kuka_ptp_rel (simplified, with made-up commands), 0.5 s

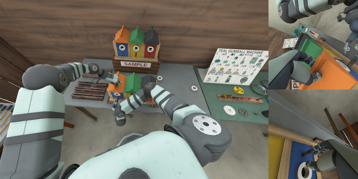R joints 63 5 67 97 55 91 -146, 447 -14 851, 91 -42 -3, 25 59 -77, 28, tips 9 29 104, 17 69 106, 3 71 105, -9 34 55. L joints 113 -12 0 66 -55 -32 -72, 521 -31 977, 17 -9 -98, 44 90 -1, 17, tips 11 -25 104, 19 -56 105, 6 -54 104, -8 -34 52. Torso joints 798. Base. Camera 112 -23 1518, 50 -19 -85, -35 -94 0

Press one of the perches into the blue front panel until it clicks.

R: PTP_REL {A1 1.48, A2 -0.14, A3 -1.22, A4 -0.44, A5 -0.37, A6 -1.65, A7 0.85}
R: GRIP(32.8)
R: SET_index({index_x 1.4, index_y 13.8, index_z -4.5})
L: PTP_REL {A1 -0.26, A2 0.10, A3 0.10, A4 -0.44, A5 0.02, A6 -0.26, A7 0.12}
L: GRIP(2.4)
